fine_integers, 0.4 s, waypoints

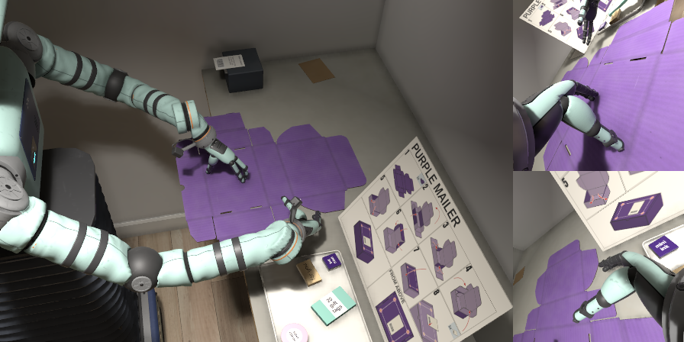R 658 -145 923, 4 96 -29, 79 -21 -58, 81, tips 13 -11 103, 18 89 104, 3 90 105. L 504 46 863, 3 -1 -100, -87 49 -3, 81, tips 13 11 103, 17 -89 104, 3 -90 106. Base. Camera 392 -895 1956, 13 65 -75, 98 -21 0
65816,-14546,92254,-17395,-8187,-6597,8060,1276,-1066,10320,1778,8933,10415,325,9014,10538,50385,4580,86347,-15783,26963,-372,8060,1298,1072,10320,1742,-8890,10429,321,-8956,10568,0,0,0

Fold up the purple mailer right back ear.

65787,-14673,90065,-17407,-8207,-6591,8060,1258,-1031,10331,1785,8896,10429,320,8992,10542,50257,4437,86118,-15101,25780,-1545,8060,1268,1028,10332,1736,-8877,10438,485,-8965,10638,-9,-3,-1
